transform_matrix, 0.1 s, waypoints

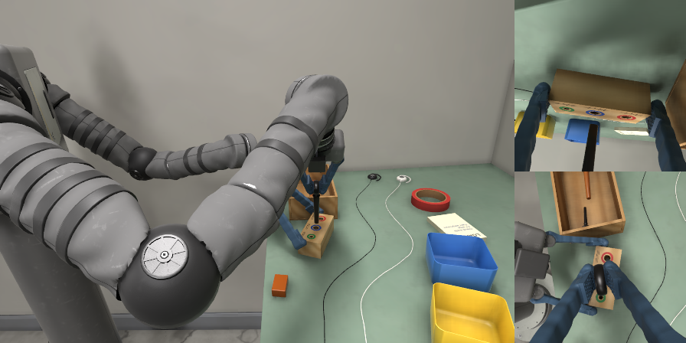R 584 -293 154, 30 40 -86, 80 -60 0, 9. L 573 -273 39, 39 -55 -74, 82 57 0, 122. Camera 198 -788 476, 40 82 -40, 87 -48 -10
right matrix: 0.523 0.798 0.301 0.584 0.688 -0.603 0.403 -0.293 0.503 -0.003 -0.864 0.154; gripper: 0.009
left matrix: -0.423 0.820 0.386 0.573 0.606 0.572 -0.553 -0.273 -0.674 0.000 -0.739 0.039; gripper: 0.122

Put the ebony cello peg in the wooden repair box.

right matrix: 0.523 0.797 0.301 0.592 0.688 -0.603 0.403 -0.281 0.503 -0.004 -0.864 0.162; gripper: 0.000
left matrix: -0.426 0.821 0.381 0.573 0.611 0.571 -0.548 -0.273 -0.667 0.000 -0.745 0.038; gripper: 0.105
